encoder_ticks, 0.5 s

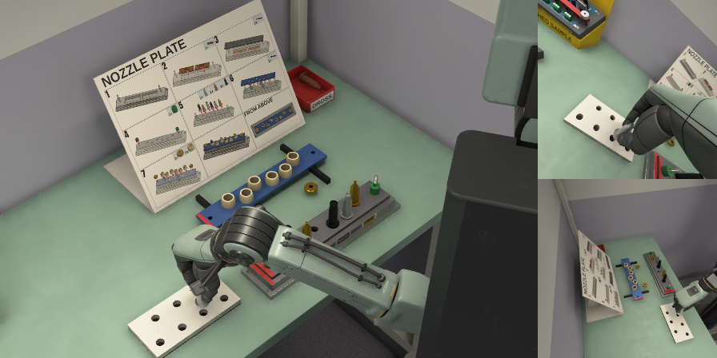R joints -95 3 111 -21 -83 33, 96 503 81, 0 0 -100, 53 85 0, 3, tips 20 40 148, 21 71 150, 8 53 77, -13 50 70. Torso joints 755. Base. Camera -728 100 1235, 68 22 -70, 30 -96 -2
971,2086,3308,1810,1102,2426,3,20,40,148,21,71,150,8,53,77,-13,50,70,755,0,0,2048

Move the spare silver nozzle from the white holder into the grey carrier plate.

971,2104,3348,1811,1048,2406,0,22,58,142,25,53,144,8,54,76,-13,52,68,755,0,0,2048
